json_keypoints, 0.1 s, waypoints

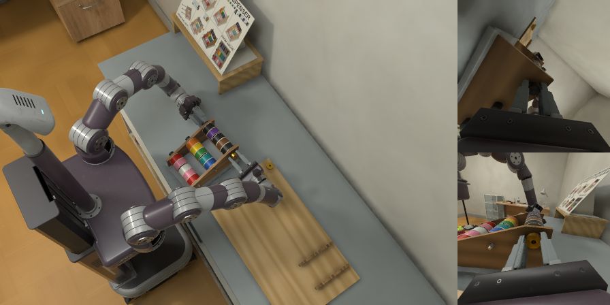R 507 -77 116, -12 99 -1, 95 11 29, 29. L 484 123 118, 11 -99 0, 48 5 87, 23. Base. Camera 86 -603 1548, 26 35 -90, 83 -55 2
{"right": {"points": [521.0, -195.9, 116.7, 483.5, -79.6, 109.0, 530.1, -73.9, 123.3]}, "left": {"points": [470.6, 241.9, 118.4, 494.6, 123.8, 136.6, 473.9, 121.6, 99.0]}, "base": [0.0, 0.0, 0.000]}

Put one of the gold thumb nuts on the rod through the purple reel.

{"right": {"points": [520.1, -195.0, 116.6, 497.2, -76.9, 121.1, 515.0, -74.8, 112.3]}, "left": {"points": [470.8, 242.6, 118.9, 481.7, 123.0, 127.5, 486.6, 123.8, 108.2]}, "base": [0.6, -0.8, 0.000]}
